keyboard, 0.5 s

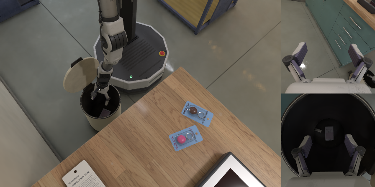R -172 1242 512, -17 90 -41, -92 0 38, 79. L 638 631 749, 13 32 -94, -94 -28 -22, 96. Camera 1593, 6 91 41, 100 -6 0

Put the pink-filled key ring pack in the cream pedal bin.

R> d1 r75 s2 i2 j5
